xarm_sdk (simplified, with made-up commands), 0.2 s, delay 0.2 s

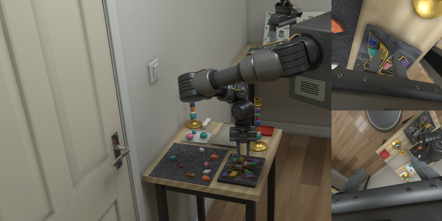R 315 -31 484, 0 0 -100, 0 100 0, 110. L 338 190 42, 0 0 -100, -75 -66 0, 26. Camera -698 1339 989, 73 -54 -42, -62 -78 -9
right.set_servo_cartesian([315.4, -31.3, 484.4, -180.0, 0.0, 179.9])
right.set_gripper_position(850)
left.set_servo_cartesian([338.4, 190.0, 41.8, -179.8, 0.1, -48.9])
left.set_gripper_position(204)

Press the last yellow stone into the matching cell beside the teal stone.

right.set_servo_cartesian([315.3, -31.8, 484.4, -180.0, 0.0, 179.9])
left.set_servo_cartesian([332.9, 185.9, 32.5, -179.7, 0.1, -48.9])
